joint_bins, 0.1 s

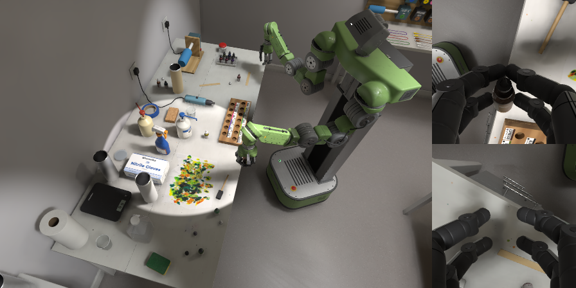R joints 78 -6 87 34 115 153 -53, 171 -634 89, 0 0 -100, 0 100 0, 28, tips 18 -22 146, 18 22 147, -18 22 147, -18 -22 147. L joints -3 27 64 26 71 -160 -126, 614 168 151, 0 0 -100, 94 -33 0, 0, tips 18 8 146, 18 -5 146, -18 -19 146, -18 18 146. Torso joints 579. Base. Camera 966 812 1328, -17 -55 -82, -96 28 1

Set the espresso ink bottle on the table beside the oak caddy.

128 128 128 128 128 128 128 57 128 128 128 128 128 128 128 128 128 128 128 128 128 128 128 128 128 128 128 0 128 128 128 128 128 128 128 128 128 128 128 128 128 142 150 128
